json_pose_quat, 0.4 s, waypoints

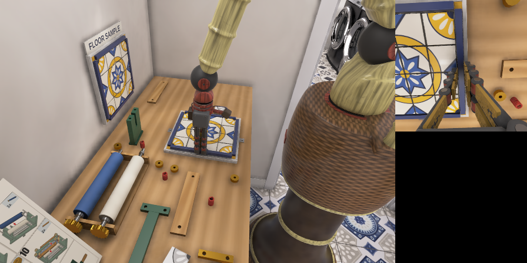R 486 147 42, -1 0 -100, -17 99 0, 12. Base. Camera 283 793 646, 25 -75 -62, -94 -34 3
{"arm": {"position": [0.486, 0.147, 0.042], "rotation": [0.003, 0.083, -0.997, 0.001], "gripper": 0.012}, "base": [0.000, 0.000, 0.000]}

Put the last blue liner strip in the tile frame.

{"arm": {"position": [0.486, 0.147, 0.043], "gripper": 0.027}}
